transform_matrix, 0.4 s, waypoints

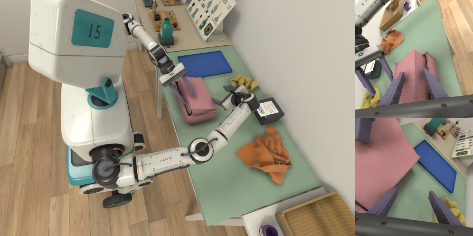R 625 73 82, -1 72 -69, 82 40 41, 84. L 442 61 113, 48 -61 -63, -84 -12 -52, 53. Base. Camera 160 -425 844, 23 46 -86, 95 -28 10
right matrix: -0.576 0.818 -0.007 0.625 0.563 0.402 0.722 0.073 0.593 0.412 -0.692 0.082; gripper: 0.084
left matrix: -0.244 -0.844 0.478 0.442 -0.785 -0.118 -0.609 0.061 0.570 -0.524 -0.633 0.113; gripper: 0.053
base: 0.000 0.000 0.000

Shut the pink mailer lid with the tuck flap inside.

right matrix: -0.576 0.818 -0.007 0.625 0.563 0.402 0.722 0.073 0.593 0.412 -0.692 0.081
left matrix: -0.099 -0.945 0.311 0.436 -0.787 -0.117 -0.606 0.061 0.609 -0.305 -0.732 0.108; gripper: 0.057
